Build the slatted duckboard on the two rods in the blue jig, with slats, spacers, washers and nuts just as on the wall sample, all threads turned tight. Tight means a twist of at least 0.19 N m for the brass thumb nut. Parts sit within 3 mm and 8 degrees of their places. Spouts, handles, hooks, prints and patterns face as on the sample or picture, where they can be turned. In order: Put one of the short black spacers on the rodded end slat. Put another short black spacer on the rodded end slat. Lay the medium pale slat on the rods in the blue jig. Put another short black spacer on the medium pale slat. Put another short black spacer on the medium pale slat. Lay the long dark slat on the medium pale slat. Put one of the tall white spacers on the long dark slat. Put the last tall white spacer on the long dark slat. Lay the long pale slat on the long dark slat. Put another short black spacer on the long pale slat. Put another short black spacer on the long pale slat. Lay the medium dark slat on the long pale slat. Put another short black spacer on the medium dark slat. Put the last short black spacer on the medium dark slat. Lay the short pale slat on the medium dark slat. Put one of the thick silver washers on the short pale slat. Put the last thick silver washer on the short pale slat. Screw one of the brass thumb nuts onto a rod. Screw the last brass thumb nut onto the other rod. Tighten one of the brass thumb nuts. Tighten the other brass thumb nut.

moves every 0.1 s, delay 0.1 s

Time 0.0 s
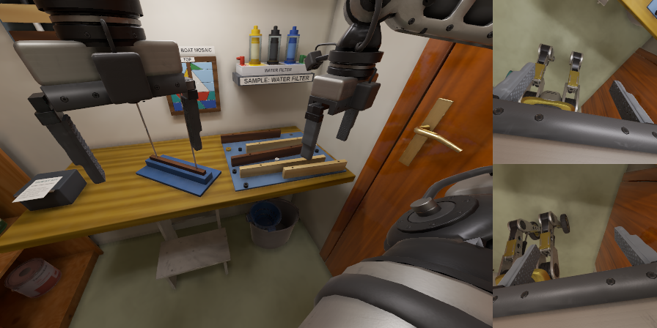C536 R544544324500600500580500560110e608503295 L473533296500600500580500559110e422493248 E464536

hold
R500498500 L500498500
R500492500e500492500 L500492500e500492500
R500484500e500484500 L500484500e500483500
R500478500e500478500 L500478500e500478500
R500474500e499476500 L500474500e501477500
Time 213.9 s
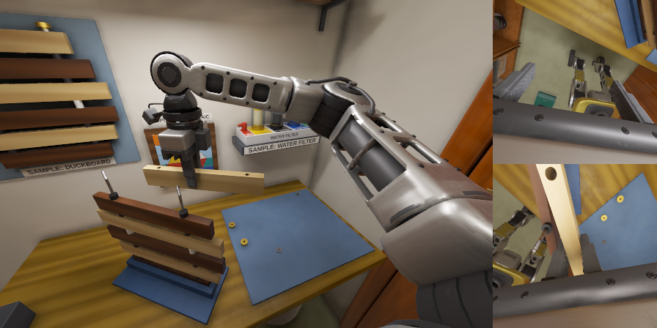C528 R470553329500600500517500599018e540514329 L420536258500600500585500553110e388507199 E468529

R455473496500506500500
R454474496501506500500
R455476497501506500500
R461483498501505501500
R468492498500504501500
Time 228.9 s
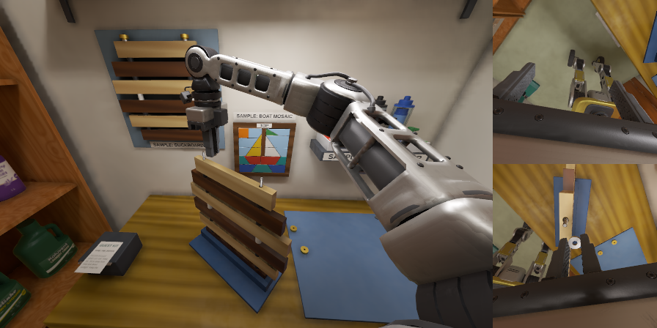C528 R481551357500600500539500592017e545515330 L420536258500600500585500553110e388507200 E468529

hold
R488483503500502500500
R477469505500504500500
R480477503
R491495501500502500500
R499502502
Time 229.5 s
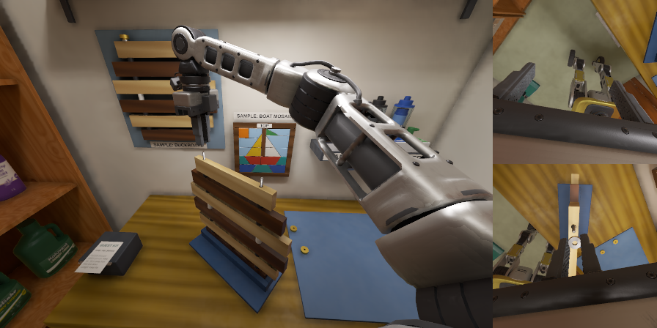C528 R474543358500600500542500591017e535511327 L420536258500600500585500553110e388507200 E468529

hold
hold
hold
hold
hold
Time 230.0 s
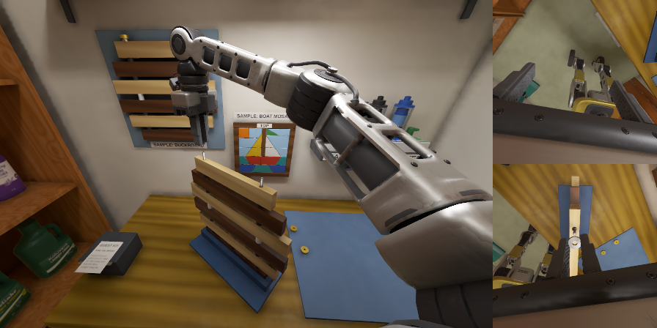C528 R473543358500600500543500590017e534511327 L420536258500600500585500553110e388507199 E468529

R501500500
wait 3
R500506500
R500513500
R500516500
R500514500
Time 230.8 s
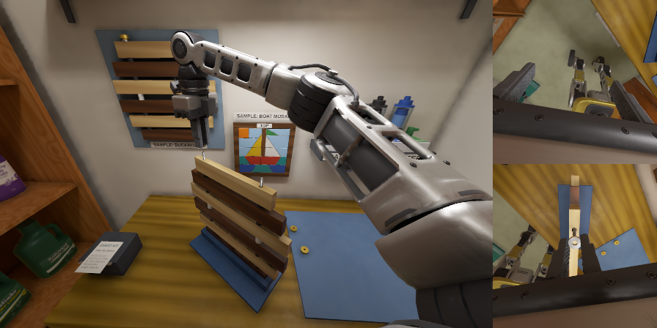C528 R474547358500600500543500590017e536513328 L420536258500600500585500553110e388507200 E468529

R499510500
R499506500
R500503500
hold
hold
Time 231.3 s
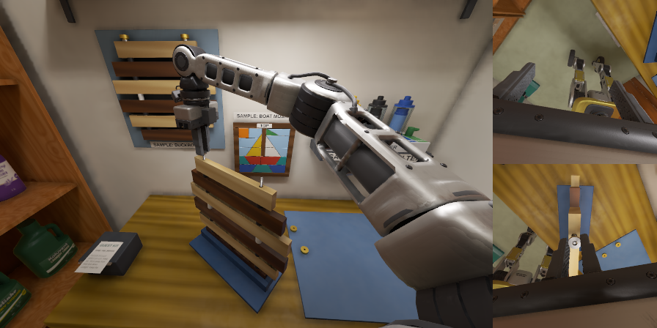C528 R474550358500600500543500590017e537515328 L420536258500600500585500553110e388507199 E468529

hold
R500505500
R500509499
R500511500
R500509500
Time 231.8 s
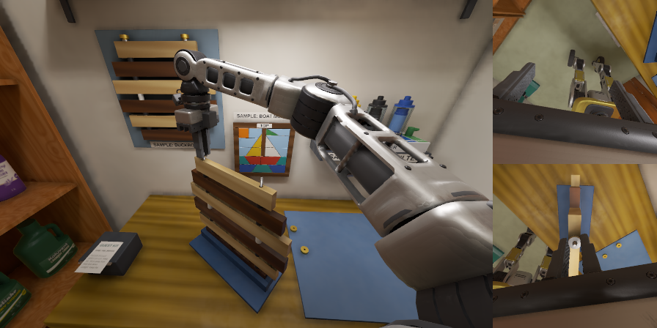C528 R473554358500600500543500590017e537516329 L420536258500600500585500553110e388507199 E468529

hold
hold
hold
hold
R500500500501500500515
hold
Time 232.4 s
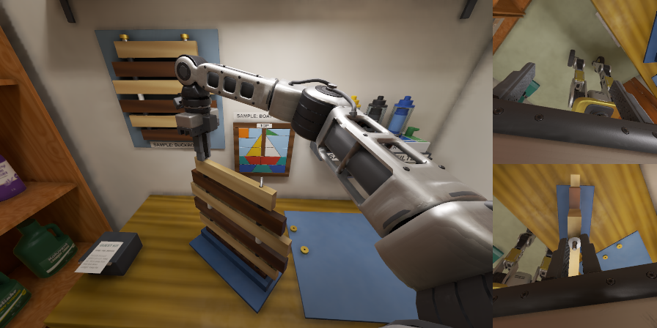C528 R474555358500600500543500590032e538517329 L420536258500600500585500553110e388507199 E468529

R500500500500500500500
hold
R500499500
R500492500
R501484500e498489496
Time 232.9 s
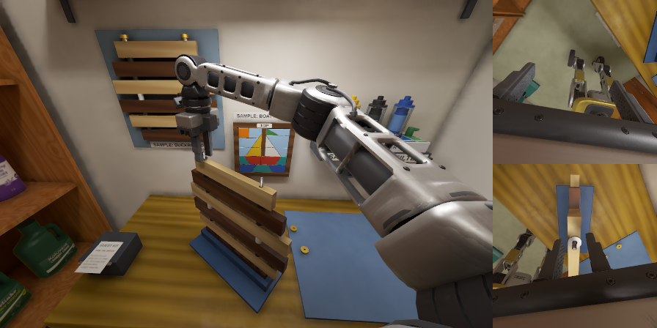C528 R474554358500600500543500590032e537516329 L420536258500600500585500553110e388507199 E468529

R510478501
R522477502
R537488504501502500500
R547503506502506500500
R550514509504510501500
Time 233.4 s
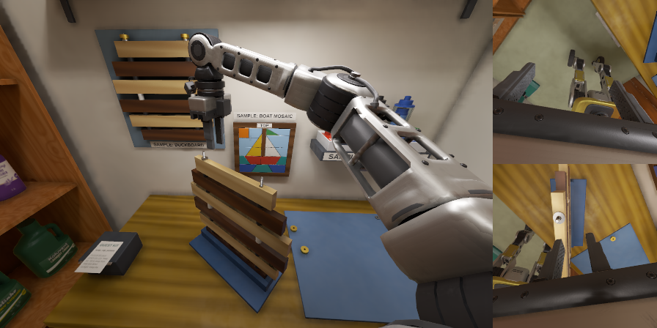C528 R488546360500600502547498588032e550513329 L420536258500600500585500553110e388507200 E468529

R549520510505513501500e553511498
R548522510506514501500
R548521510506515501500
R548522509506515501500
R548522509506515501500
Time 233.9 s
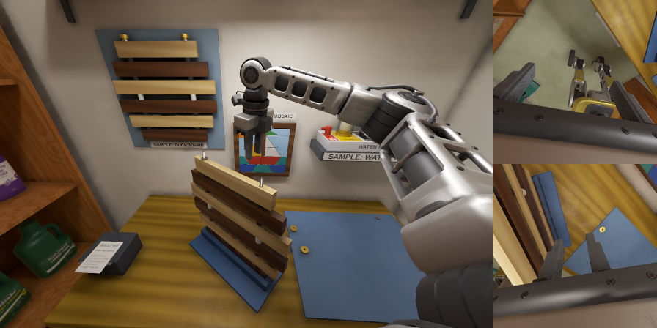C528 R514558365499599513568491572032e577521326 L420536258500600500585500553110e388507199 E468529

R548522509506515501500
R548522509506515501500
R548522508506515501500
R548523507506515501500
R548523506506515501500
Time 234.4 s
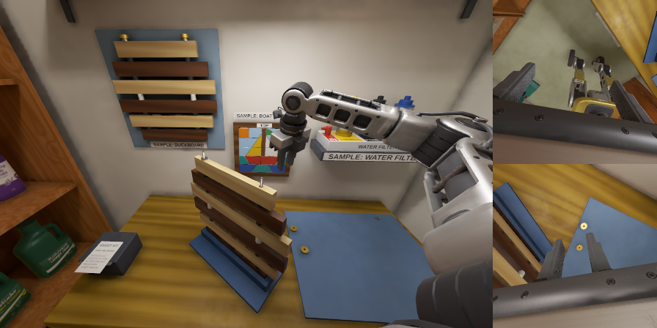C528 R540570370502597525586486549032e597530316 L420536258500600500585500553110e388507199 E468529

R548523505506515501500
R548523505506515501500
R548524505506515501500
R548524504506515501500
R548523504506515502500
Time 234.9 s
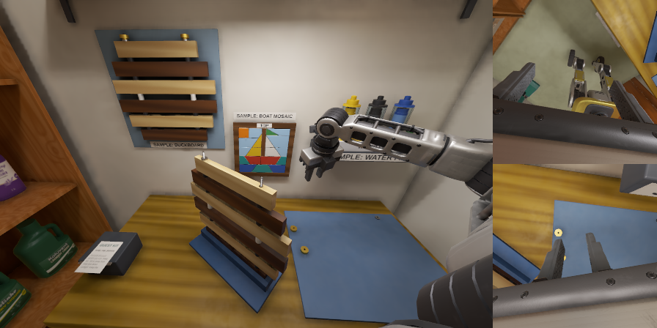C528 R566583373508594534596484521032e611536302 L420536258500600500585500553110e388507199 E468529

R549523503506515501500
R549524503507515501500e514508476 Le500500501
R548524504507515501500e511508478
R548523505506515502500e508505483
R549523505506515501500e506503486
